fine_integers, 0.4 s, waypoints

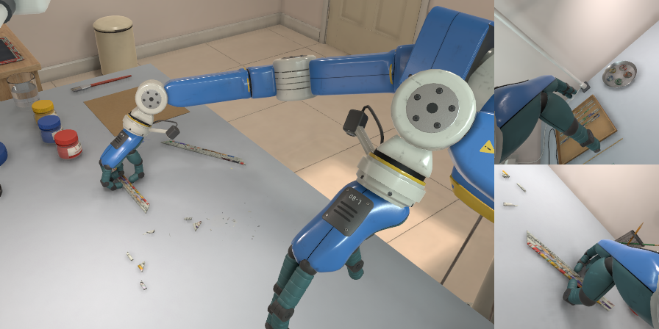R 566 -670 -3, 0 0 -100, 100 -2 0, 10, tips 17 25 107, 19 57 108, 7 44 65. L 611 -24 279, 0 0 -100, -100 0 0, 96, tips 15 12 123, 21 -106 124, 4 -106 125. Camera 878 190 692, -50 -64 -59, -79 61 1
56599,-67007,-302,22370,22031,-63,1028,1718,2501,10655,1898,5661,10806,666,4398,6489,61108,-2382,27913,22220,-22200,-56,9600,1522,1196,12311,2117,-10567,12423,409,-10621,12529

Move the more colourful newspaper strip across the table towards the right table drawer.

56577,-67009,-247,22369,22030,-65,930,1618,2501,10655,1898,5561,10805,664,4399,6478,61097,-2388,27916,22215,-22203,-35,9600,1522,1196,12311,2117,-10567,12423,409,-10622,12529
